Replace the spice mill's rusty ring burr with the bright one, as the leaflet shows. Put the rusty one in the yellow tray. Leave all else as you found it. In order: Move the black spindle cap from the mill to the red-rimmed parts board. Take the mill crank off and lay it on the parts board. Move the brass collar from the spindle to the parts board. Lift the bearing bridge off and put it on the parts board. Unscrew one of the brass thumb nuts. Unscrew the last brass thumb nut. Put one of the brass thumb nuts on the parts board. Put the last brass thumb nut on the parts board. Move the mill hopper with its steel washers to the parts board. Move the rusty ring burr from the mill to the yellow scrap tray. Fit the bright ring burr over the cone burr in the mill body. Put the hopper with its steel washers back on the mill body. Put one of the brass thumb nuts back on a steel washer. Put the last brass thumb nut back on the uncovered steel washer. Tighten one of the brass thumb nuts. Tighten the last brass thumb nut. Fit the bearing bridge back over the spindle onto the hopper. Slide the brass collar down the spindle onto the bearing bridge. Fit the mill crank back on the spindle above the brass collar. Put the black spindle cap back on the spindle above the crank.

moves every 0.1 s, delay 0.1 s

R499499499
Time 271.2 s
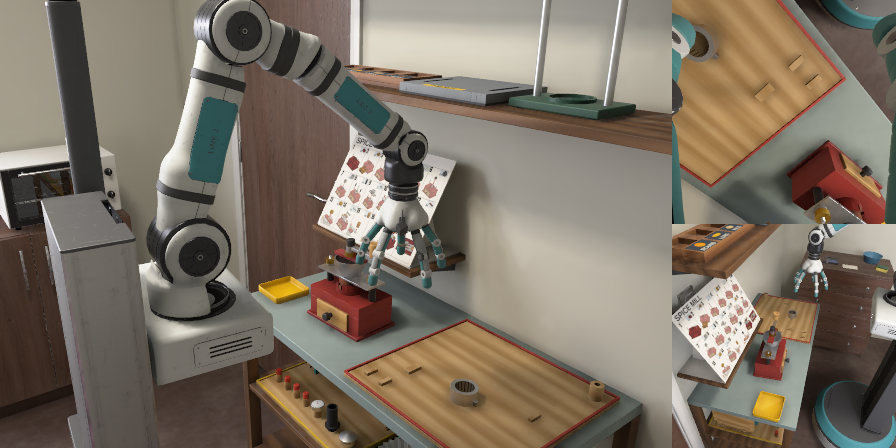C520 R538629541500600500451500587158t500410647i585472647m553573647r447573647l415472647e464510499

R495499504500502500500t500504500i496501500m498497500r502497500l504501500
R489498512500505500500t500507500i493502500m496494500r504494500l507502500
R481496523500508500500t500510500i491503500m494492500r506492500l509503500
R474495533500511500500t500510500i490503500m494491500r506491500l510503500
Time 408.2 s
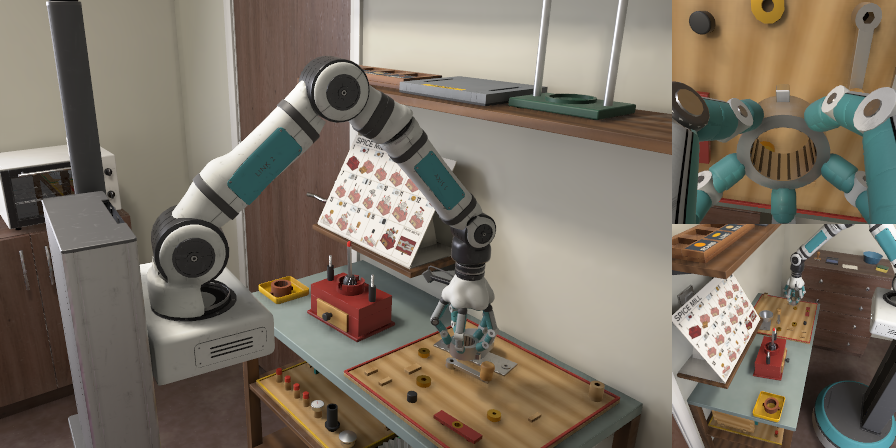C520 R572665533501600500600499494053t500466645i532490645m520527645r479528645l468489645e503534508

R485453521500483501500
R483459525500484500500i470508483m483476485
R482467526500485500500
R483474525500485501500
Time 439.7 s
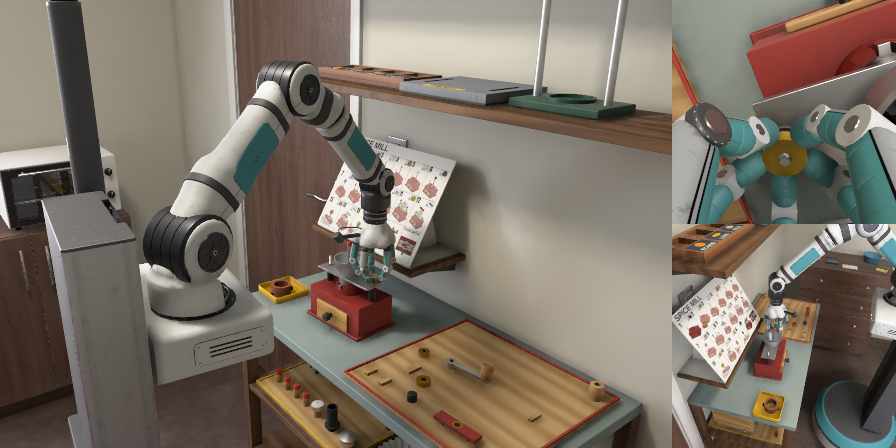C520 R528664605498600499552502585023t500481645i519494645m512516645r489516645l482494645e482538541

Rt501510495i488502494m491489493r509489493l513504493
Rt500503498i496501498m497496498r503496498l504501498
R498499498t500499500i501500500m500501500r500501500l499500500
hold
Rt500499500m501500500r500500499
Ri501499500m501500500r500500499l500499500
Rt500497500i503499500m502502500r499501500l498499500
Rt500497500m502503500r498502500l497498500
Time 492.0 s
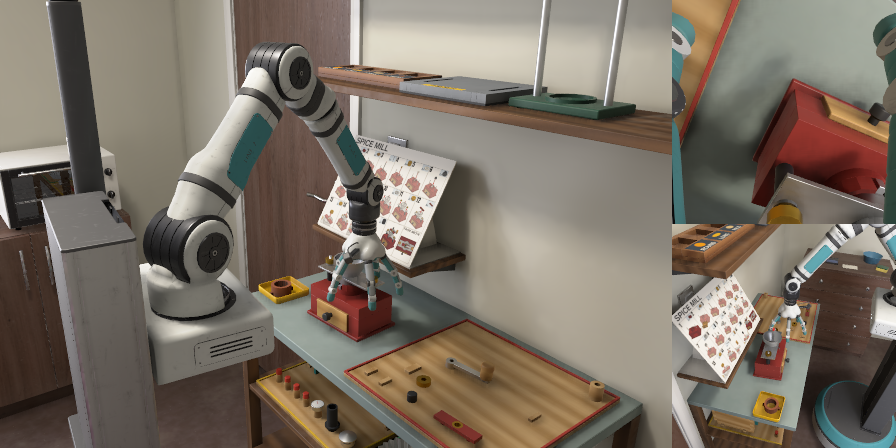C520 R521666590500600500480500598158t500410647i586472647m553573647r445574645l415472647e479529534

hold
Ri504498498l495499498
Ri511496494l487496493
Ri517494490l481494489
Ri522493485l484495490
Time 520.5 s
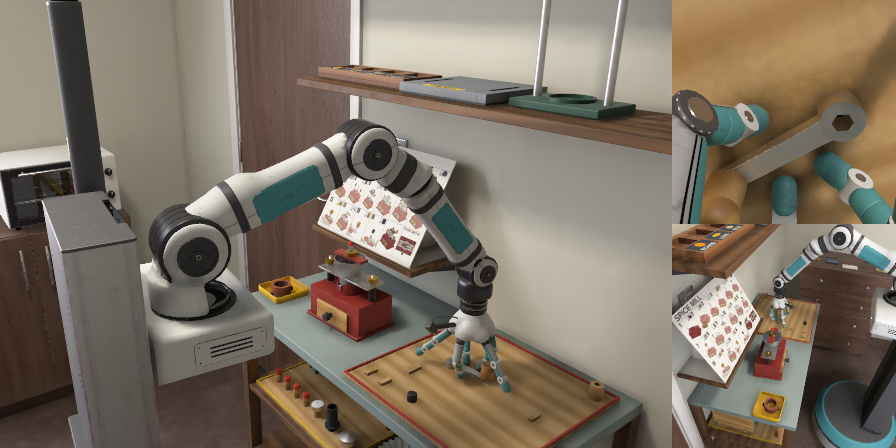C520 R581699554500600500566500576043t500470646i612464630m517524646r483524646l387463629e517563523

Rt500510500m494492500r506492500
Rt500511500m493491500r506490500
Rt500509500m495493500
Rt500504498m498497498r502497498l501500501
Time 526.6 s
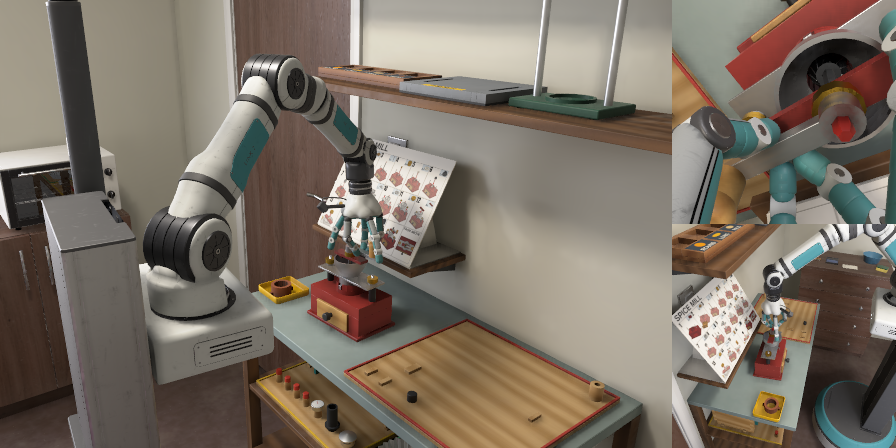C520 R521649614504599490575503566017t500482646i589471645m509512645r490512646l411471645e475535543

R500486498t500497500m502502500r498502500
R500475497t500492500i508497496m506507500r495506500l492497496
R502464490500501500500i513496492m506508501r495508501l485495491
R505461479500503500500i513496492r496507501l482494489
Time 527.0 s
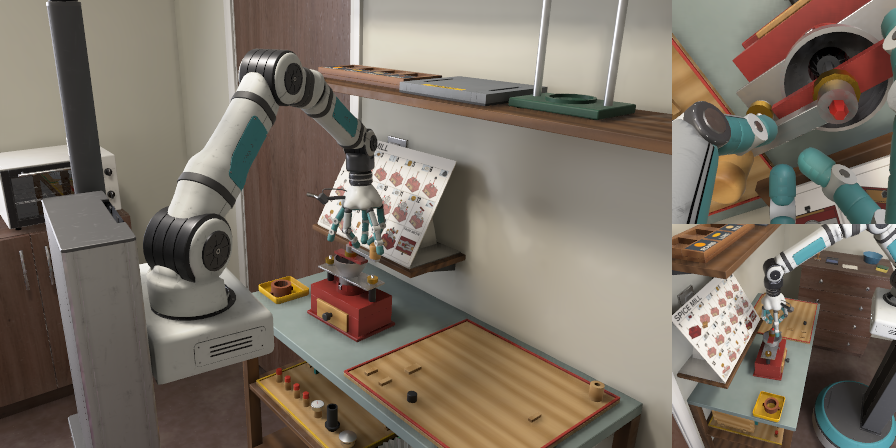C520 R522639612504599490575503566029t500476646i595469643m513517645r487517645l405469642e473531539

R509474463501504500500i512496491l486496490
R513490452502505500500i512496491m501502501l490497492
R514498447501505501500i510497492r499501500l494498495
R514501446501504501500
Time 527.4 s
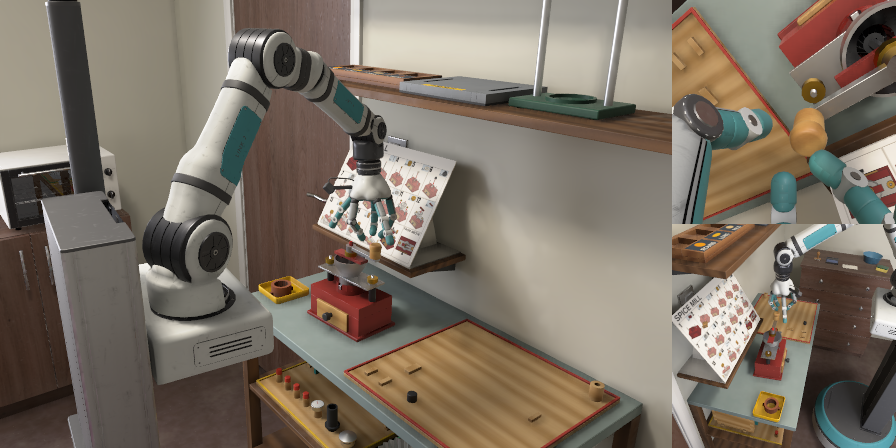C520 R526633596504600492579502561036t500474646i608465633m515521646r485521646l391465632e472523529

R514502446501504500500i503499497l498499498
R514502446500504500500l499500499
R514503446500504500500
R514505447501504500500l497499497
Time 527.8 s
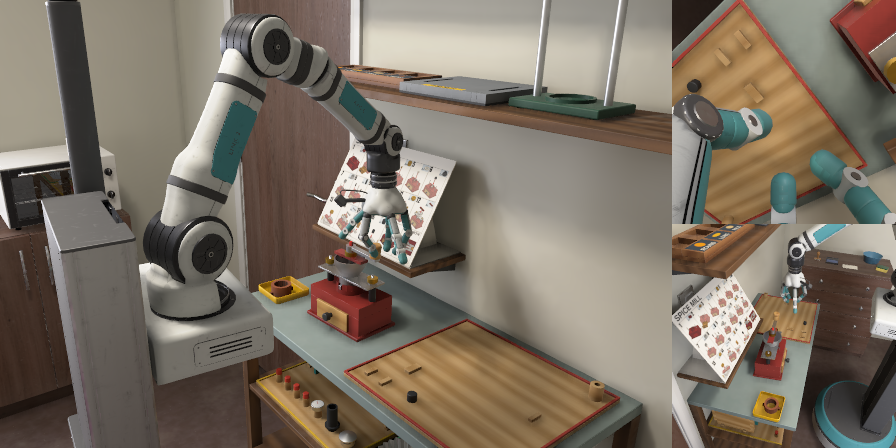C520 R534634570502600494583501556037t500474646i612464629m515521647r484521646l389464631e471516514

R514509447501505500500l497499497
R514514448501506500500
R513521451501506500500
R512527455501506500500
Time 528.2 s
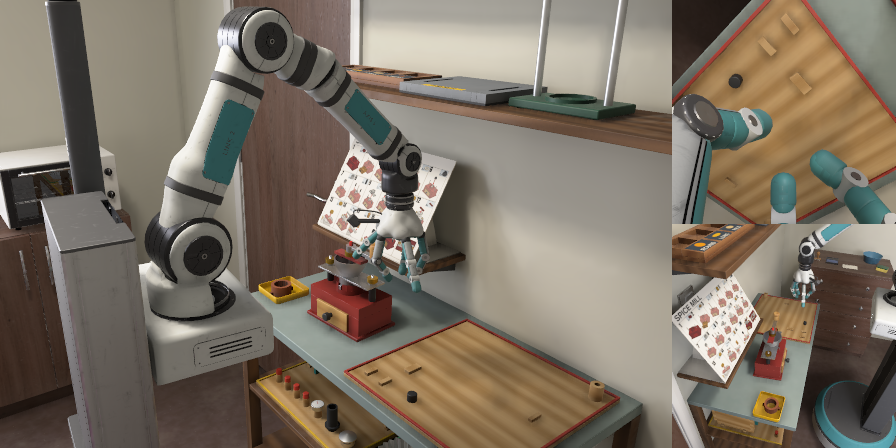C520 R539639550502600496587501550037t500474646i613464629m515521647r484521646l388464630e472514508

R510533459501505500500
R509539464501504500500
R507545472501504500500
R505548478501504500500
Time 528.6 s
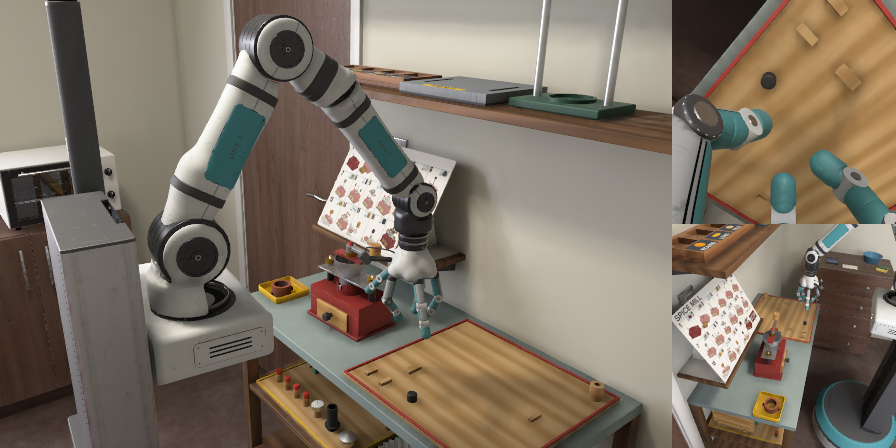C520 R544656534500600498590500543037t500474646i613464629m515521647r484521646l388464630e480517505

R503550485501504500500
R501549490501504500500
R500540494501503499500
R500528497501502499500
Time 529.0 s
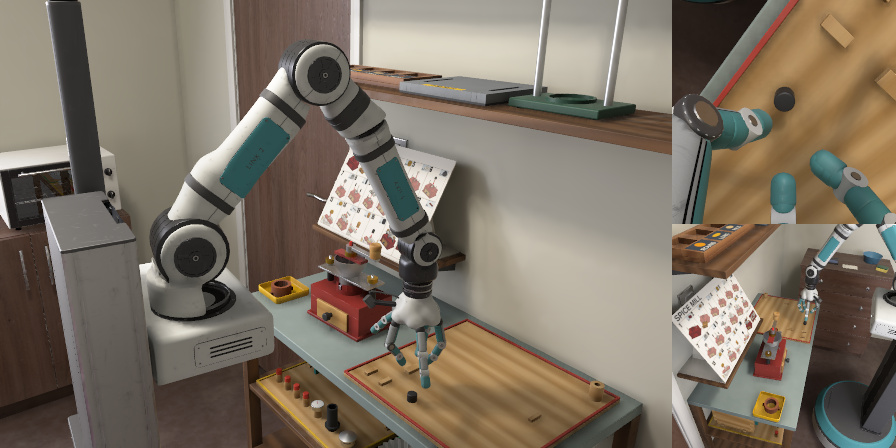C520 R546680528500600500593500537037t500474646i613464629m515521647r484521646l388464630e498529509

R499514499
hold
R499499499
hold
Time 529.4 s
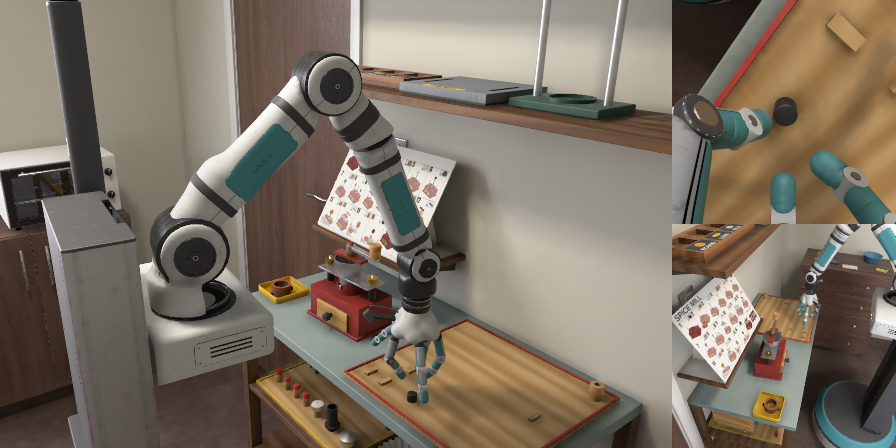C520 R546683528500600500593500536037t500474646i613464629m515521647r484521646l388464630e500532510

R500501499
R500508500
R500517500
R500523500
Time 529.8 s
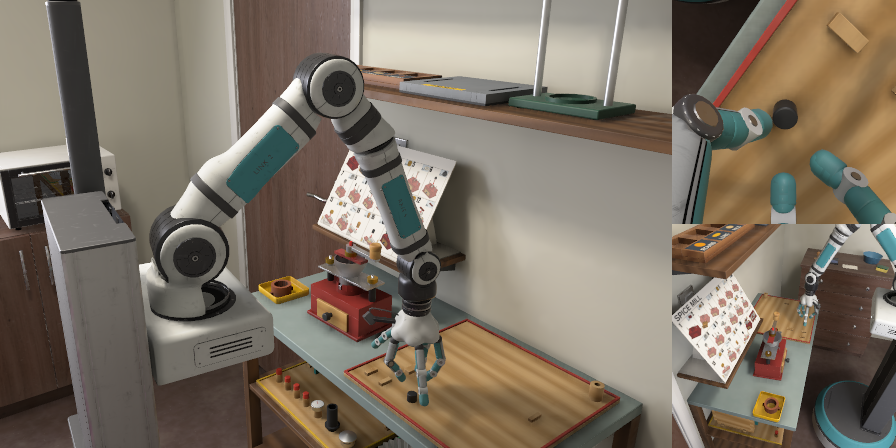C520 R546686528500600500593500536037t500474646i613464629m515521647r484521646l388464630e501533510

R500524500
R499519499
R499512499
R500508499
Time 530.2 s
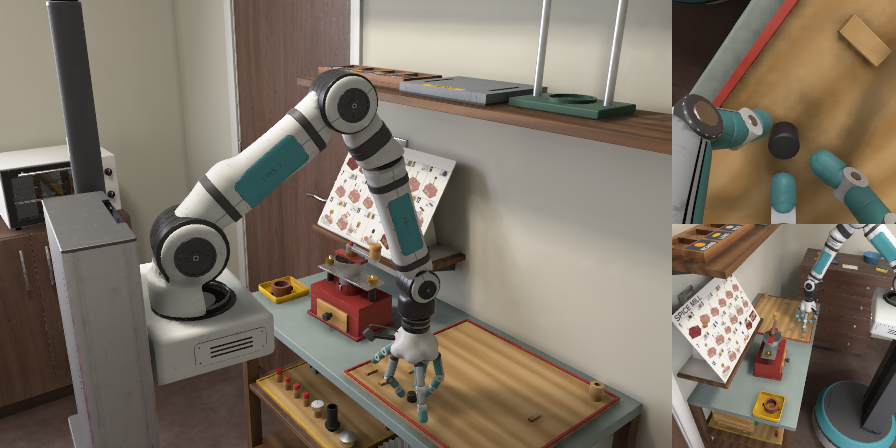C520 R546696528500600500593500537037t500474646i613464629m515521647r484521646l388464630e507540512

R500507499
R499504499
hold
hold
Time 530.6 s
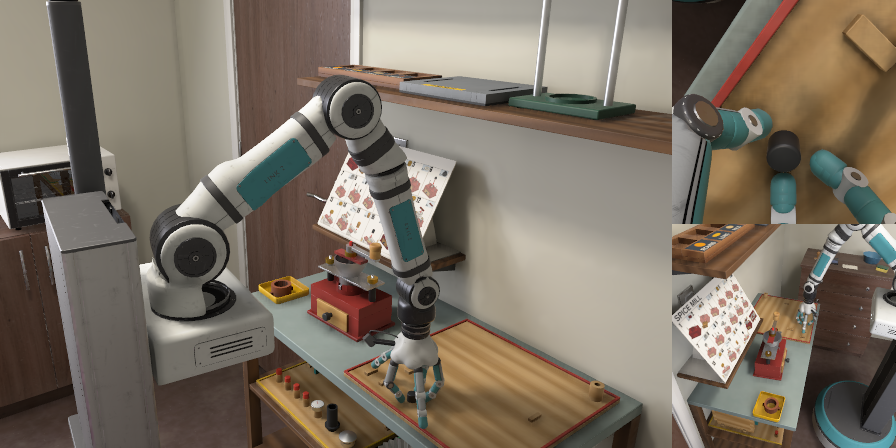C520 R546698528500600500593500536037t500474646i613464629m515521647r484521646l388464630e509542513

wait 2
Rt500502500m498497500r502498500l499500499
Rt500506500m496494500r504495500
Rt500509500m494492500r506492500
Rt500509500m497495499r504494500
Rt500504500m496495499r503496500l498499498
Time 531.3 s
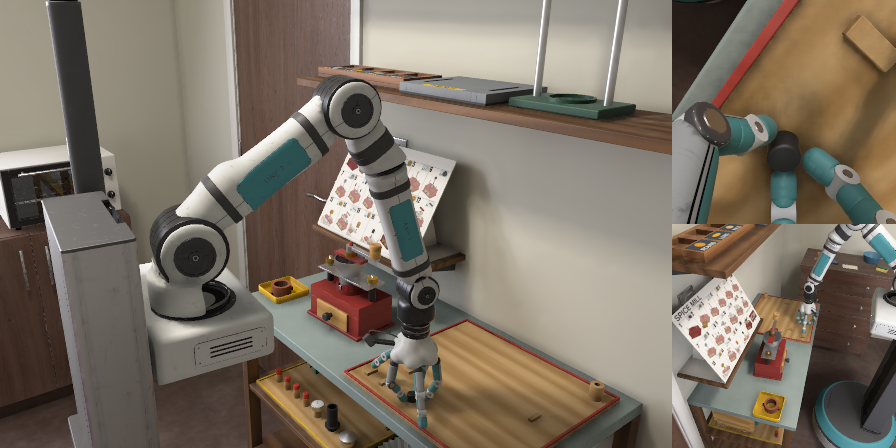C520 R546698528500600500593500536024t500481646i613464629m512516647r488516647l389464631e509542513

Rm499498499r501499499
Rt500507495i497501503m494493495r505493495l500500499
Rt500516490i494502505m491488491r509488491l503501503
Rt500519487m489485489r511486489l506502505
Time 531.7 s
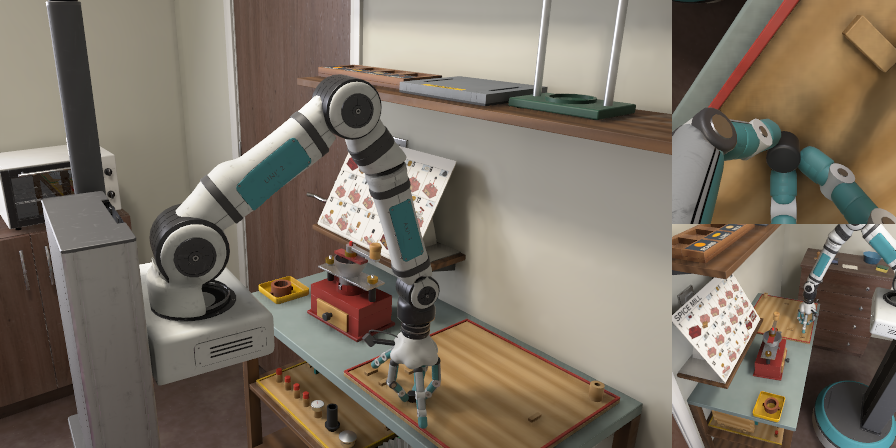C520 R546698528500600500593500536018t500483646i612464630m510513646r490514646l390464632e509542513

Ri494502505m490486491r510487491l506502505
R499496499t500517489i494502505l506502505
R500490499i494502505l506502505
R500478500i494502504r509486491
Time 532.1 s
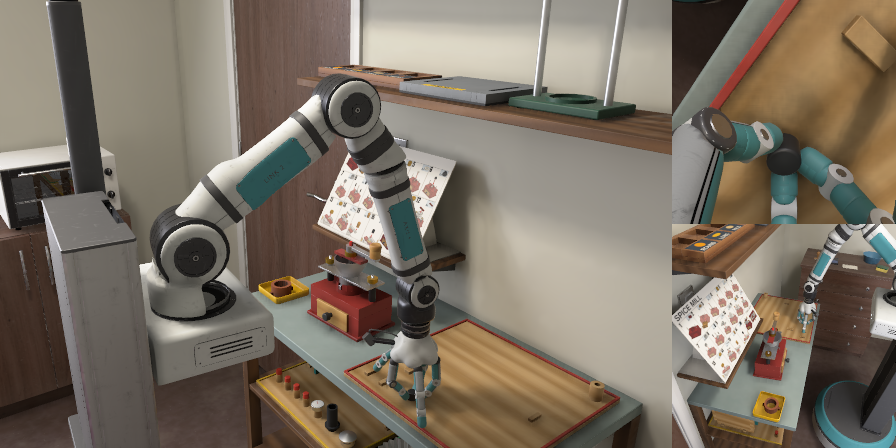C520 R546697528500600500593500536016t500485645i604466636m509513646r490513645l397466637e508542513

R499465500i494502504
R498456501i493502504m491486490
R498452503i493502504
R497450507i493502504
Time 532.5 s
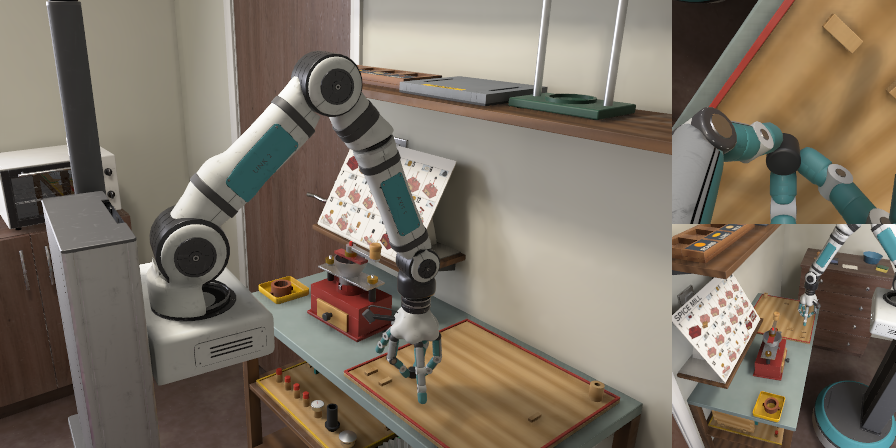C520 R545681529501600500593499537016t500485645i597469641m509513646r490513645l400468640e500532510

R496450510i494502503
R495451514
R493453519
R491457524
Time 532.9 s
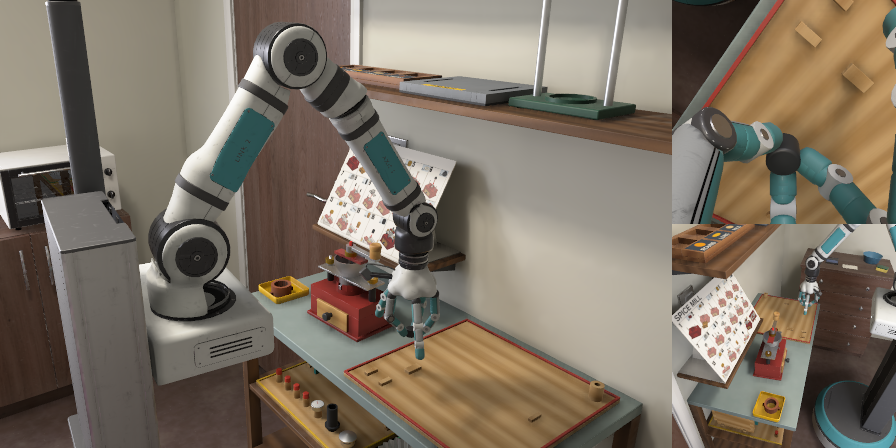C520 R543657536501600500593499537016t500485645i590471645m509513645r490513645l400468640e482518506

R490460529
R489464533500499500500
R487469537
R485475540
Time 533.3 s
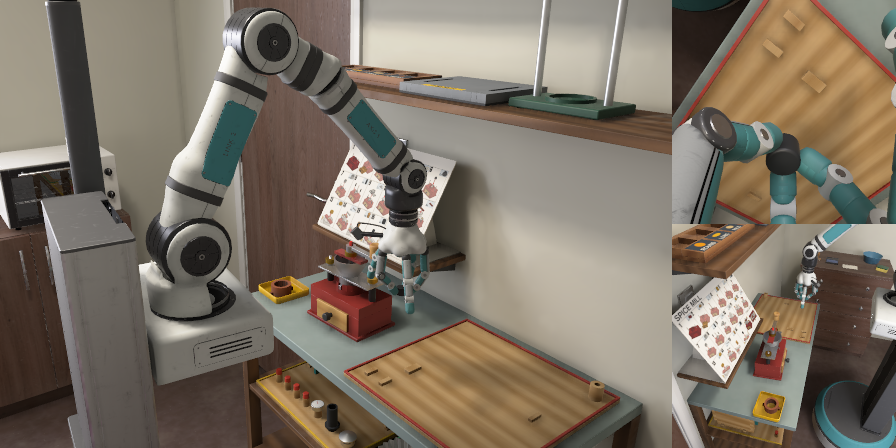C520 R539643549501600500593499537016t500485645i590471645m509513645r490513645l400468640e474515506

R485479543
R484484545
R484489546501499501500
R484492546
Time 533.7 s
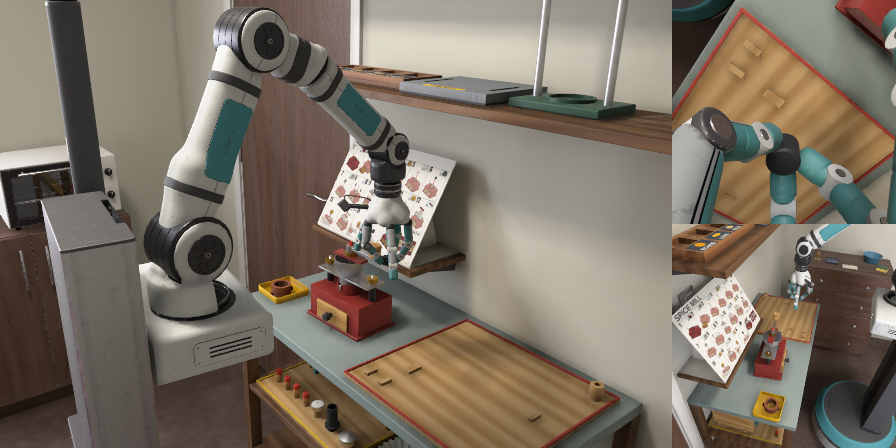C520 R532635569501600499593499537016t500485645i590471645m509513645r490513645l400468640e470514510

R484494546
R483496546
R483499546
R483499547
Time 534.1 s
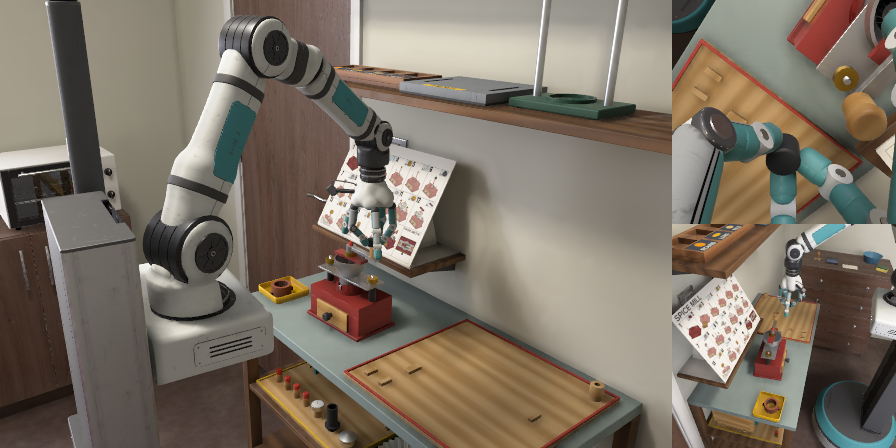C520 R525633590500600500593500538016t500485645i590471645m509513645r490513645l400468640e470518520

R484499547
R484499546t500516490i499500501m492485490
R484499545
R486502538
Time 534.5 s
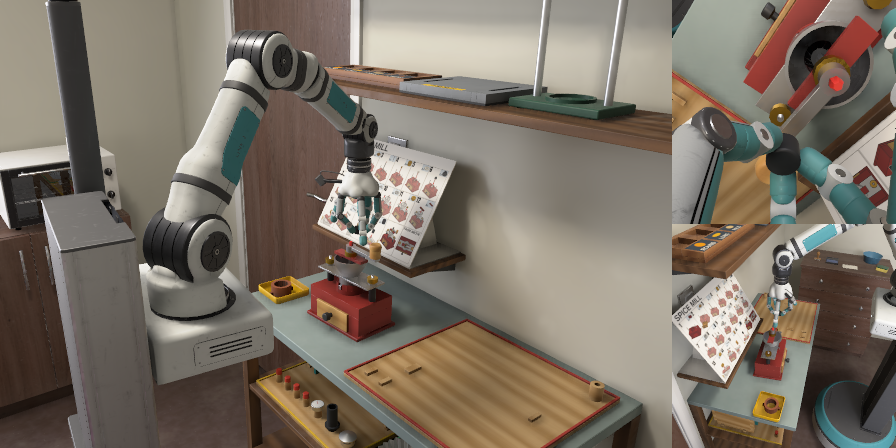C520 R517633612500600500593500538016t500484645i590471645m509513645r490513645l400468640e471524531

R491508524501499500500
R495509511
hold
R499499499
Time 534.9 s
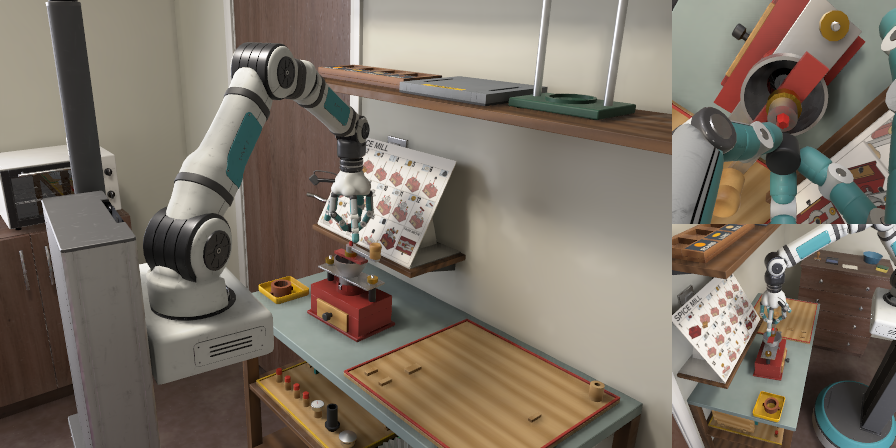C520 R514636622500600500592500539016t500484645i589471645m509513645r490513645l400468640e471530539

hold
hold
R501508498501500501500
R502516497502500502500
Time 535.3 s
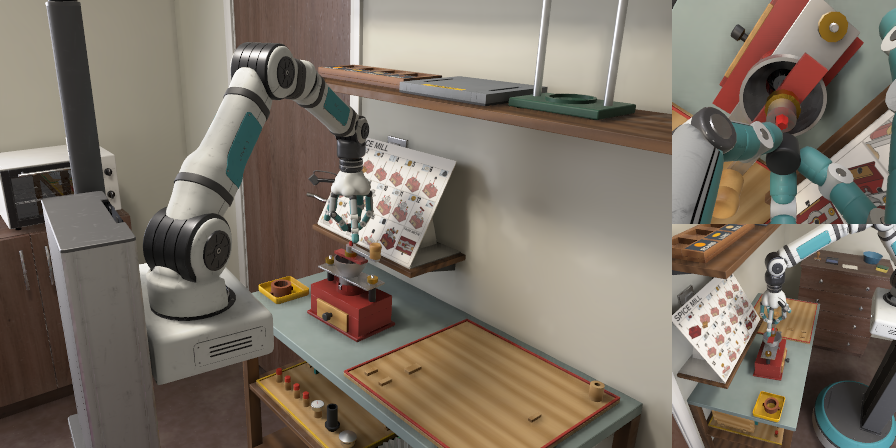C520 R514636622500600501592500539016t500484645i589471646m509513645r490513645l400468640e471530539

R501516497
R500511498
R499508499
R499506499
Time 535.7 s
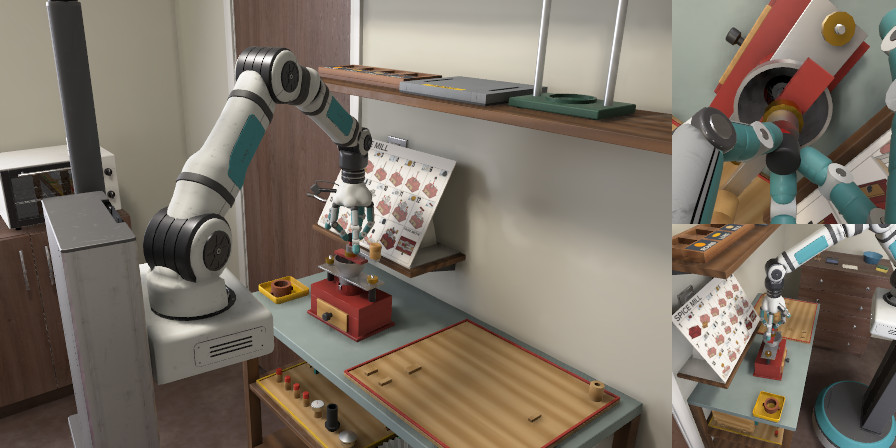C520 R514643621498600502592501539016t500484645i589471646m509513645r490513645l400468640e472532541

R500503498
R500500498
hold
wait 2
R500502499
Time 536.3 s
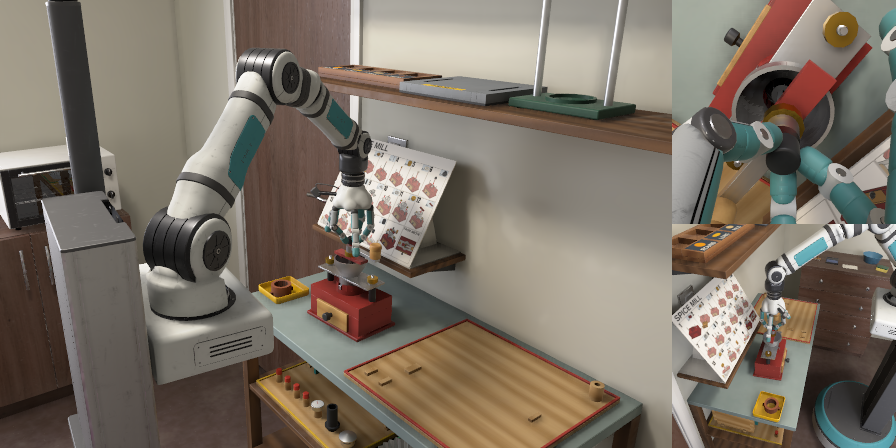C520 R514645621498600502592501539016t500484645i589471646m509513645r490513645l400468640e473532541

R500505499
R499506498
R499504498
R499506498
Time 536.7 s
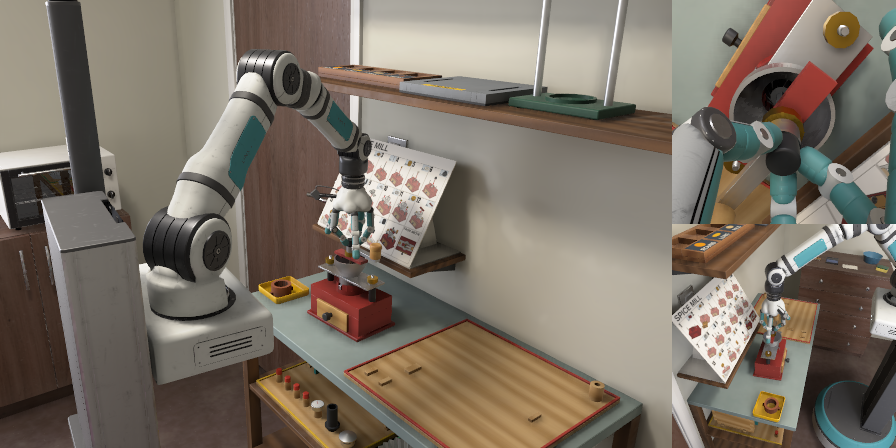C520 R514646621498600502592501539015t500484645i589471646m509512645r490513645l400468640e473533542

R500507498
R500507498
R499506498
hold
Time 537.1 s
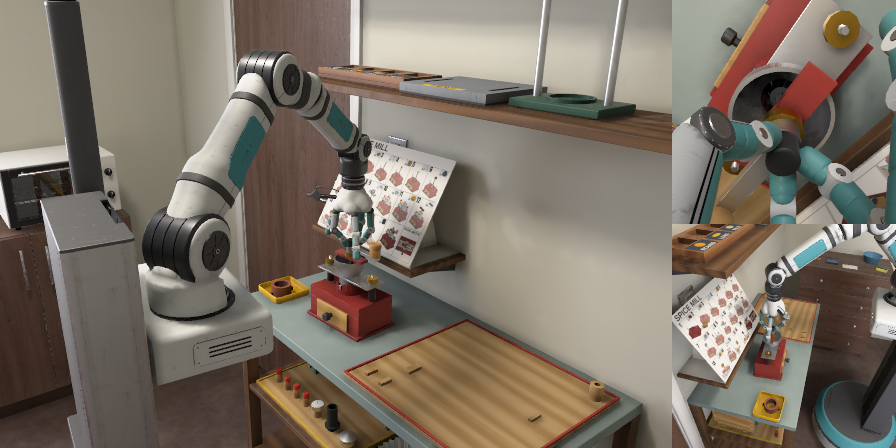C520 R515647622499600502592500539015t500484645i589471646m509512645r491512644l400468640e473533542

hold
R499502498m492487492r508488493
R499499498
R499496498
R499493497
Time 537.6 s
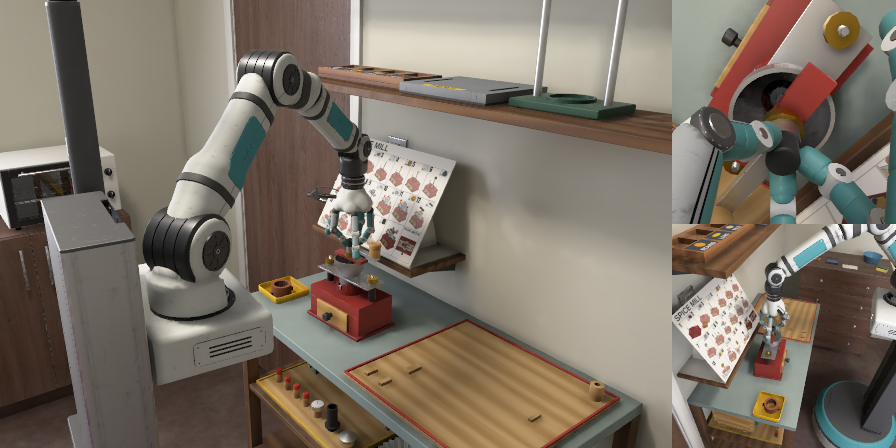C520 R514646622498600502592501539015t500484645i589471646m509512645r490512645l400468640e473533542

hold
hold
hold
R500498499
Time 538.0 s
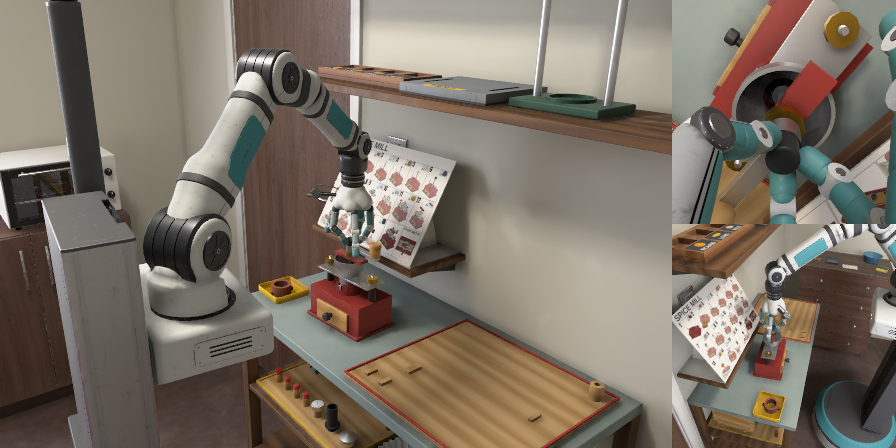C520 R514645621498600502592501539016t500483645i589471646m509512645r490512645l400468640e473532541

Rt499518489r508487491
R499500499
R499502499
R499503498
R500502498
hold
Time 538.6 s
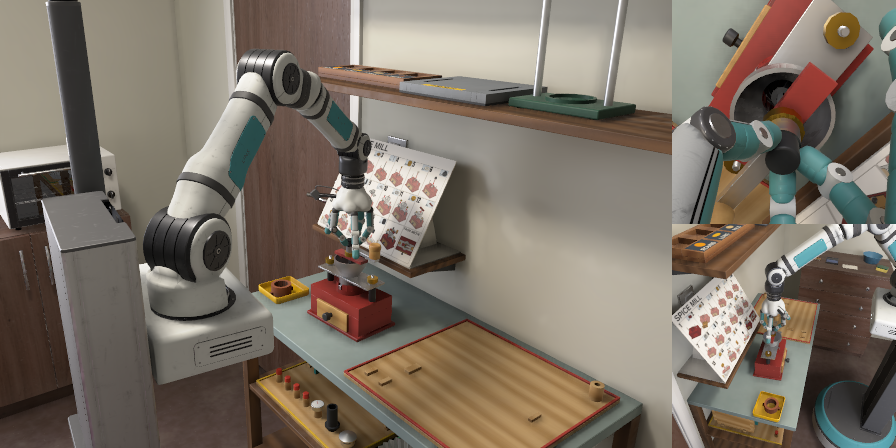C520 R514646621499600502592501539015t500483645i589471646m509512645r490512645l400468640e473533542

hold
Rt500514492m494490493r506491494
Rt500505497m498496498r502497498
R499499498t500499500m500501500r500501500
hold
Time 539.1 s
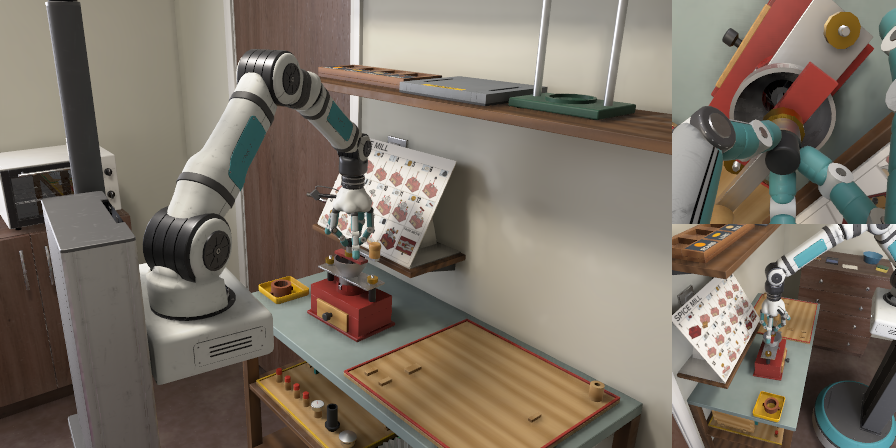C520 R514646621498600502592501539017t500483645i589471646m510512645r490512645l400468640e473533542

R500498498m501501500r500501500
R500496499t500499500r499501500
R500489499t500497500m502502500r498502500
R499481498t500493500i508498496m505507500r495506500l496499497
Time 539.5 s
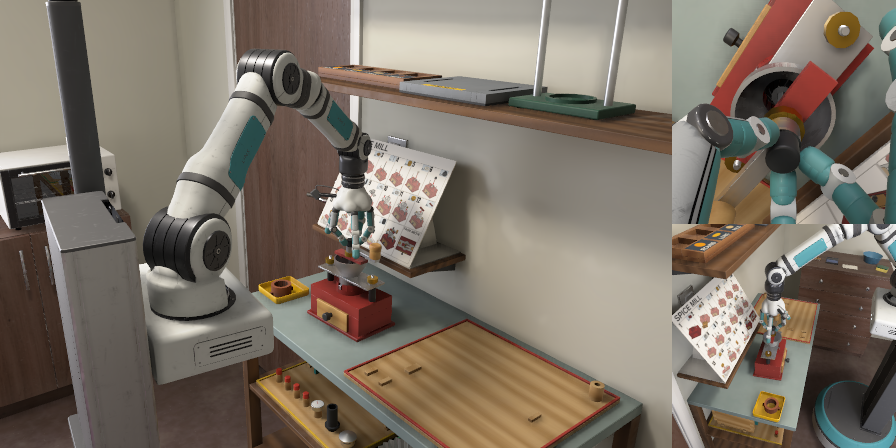C520 R514645621498600502592501539021t500481646i589471646m511514646r489514645l400468640e473533542

R499478498t500492500i513496492l493498495
R499480498t500495501i516495489m504506501r497506501
R500488499i515495489l493498494
R500495499i512496491l494498495
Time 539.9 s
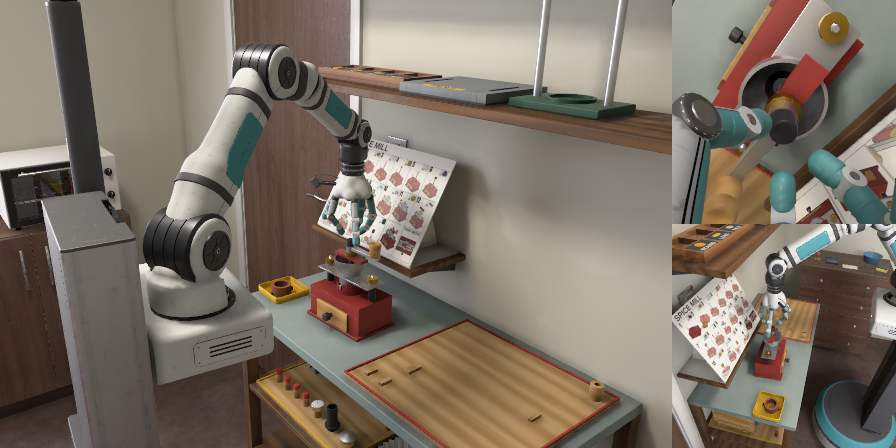C520 R514637621498600502592501539035t500473646i602467638m515520646r485520646l394466636e471530539

Rl494498494
Ri504499496
R498498497500499500500t500498500m501502500r498502500l498499498
R493494493500495500500t500495500m503505500r496505500
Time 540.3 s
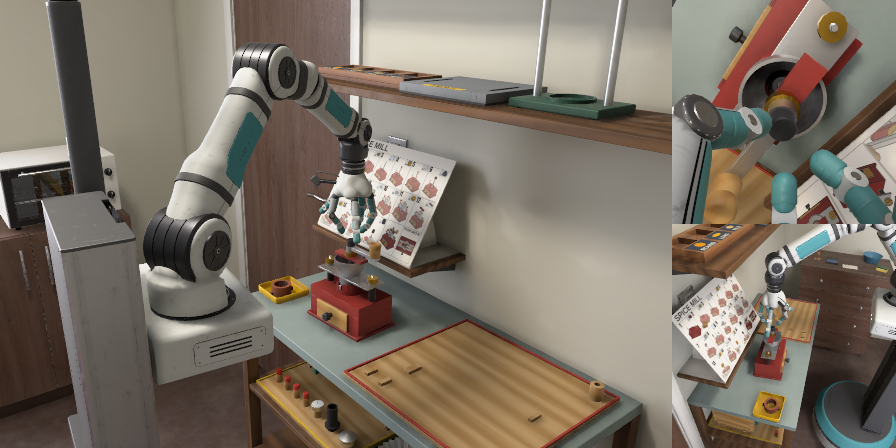C520 R514637621498600502592501539037t500473647i611464631m516521646r485521646l391465632e471530539

R487489488500490499500t500491500i504499496m505508500r494507500l498499498
R482486484500486499500t500489500i504499496m506509500r493509500l498499498
R480484482500484500500t500489500m507510500r493510500
R480484482499483500500t500489500i504498496m507510500r493510500l497499497
